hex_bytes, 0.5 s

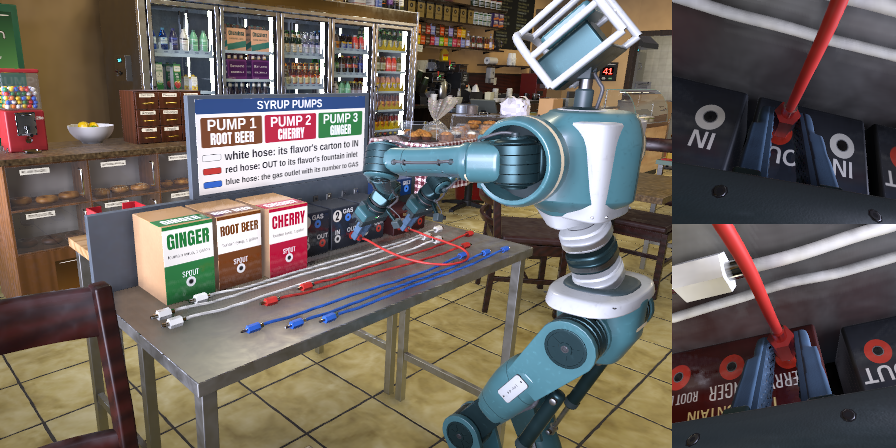R 245 488 1722, -39 82 42, -73 0 -68, 18. L 78 482 1595, -37 83 42, -73 2 -68, 18. Base. Camera 1326, 0 27 96, 100 -2 0

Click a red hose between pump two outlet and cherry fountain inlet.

7727FE868800800800FF67737FE85D800800800FF67FB7FF800
